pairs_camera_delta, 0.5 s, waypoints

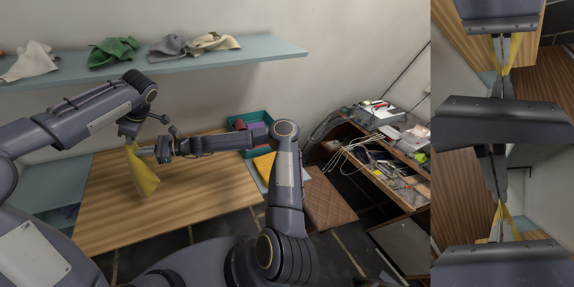R -290 31 595, -99 10 -10, -14 -73 67, 3. L -299 -10 551, -46 60 65, 0 73 -68, 2. Base. Camera 1570, 0 -68 -73

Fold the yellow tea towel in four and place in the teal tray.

R: position x=+0 y=+0 z=+0 grip=+3 | L: position x=+0 y=+0 z=+0 grip=-1 | base forward=+0 left=+0 turn_left=+0.0
